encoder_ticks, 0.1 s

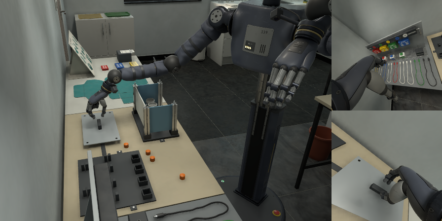R joints 26 34 6 55 23 -52 7, 588 -574 891, 0 0 -100, 88 -47 -1, 28, tips 15 25 124, 23 69 125, 7 68 125, -10 40 66, -22 39 59. L joints 99 58 -72 92 75 -84 33, 600 330 1324, 0 0 -100, -100 0 0, 96, tips 15 12 123, 21 -106 124, 4 -106 125, -13 -107 122, -28 -104 102. Torso joints 849. Base. Camera 1279 595 1638, -63 -62 -48, -70 71 1
2343,2435,2113,2675,2313,1459,2125,28,15,25,124,23,69,125,7,68,125,-10,40,66,-22,39,59,3176,2708,1225,3098,2905,1088,2421,96,15,12,123,21,-106,124,4,-106,125,-13,-107,122,-28,-104,102,849,0,0,2048

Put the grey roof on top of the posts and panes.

2353,2425,2108,2633,2305,1498,2122,28,15,25,124,23,69,125,7,69,125,-10,40,66,-21,39,59,3176,2709,1226,3098,2905,1088,2421,96,15,12,123,21,-106,124,4,-106,125,-13,-107,122,-28,-104,102,850,0,0,2048
